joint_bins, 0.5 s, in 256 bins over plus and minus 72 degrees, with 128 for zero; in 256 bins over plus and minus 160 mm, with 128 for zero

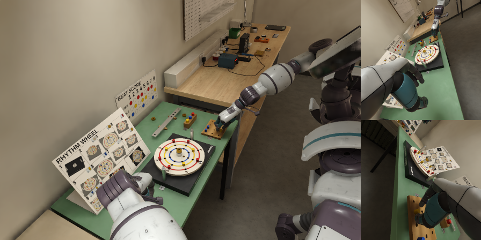R joints 123 83 -126 128 44 -23 7, 566 -320 45, 33 -10 -94, 55 83 10, 11, tips 22 36 153, 23 80 155, 9 54 92. L joints 96 83 -68 112 111 -62 -43, 597 387 215, 1 0 -100, -42 91 0, 42, tips 22 -27 153, 34 -89 154, 9 -89 154. Torso joints 445. Base. Camera 246 748 923, 39 -70 -60, -89 -46 -4

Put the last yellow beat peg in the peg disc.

127 128 128 127 126 129 129 21 128 129 128 128 127 128 128 128 128 128 128 128 128 128 128 128 91 128 128 128 128 128 128 128 128 128 128 128 128 128
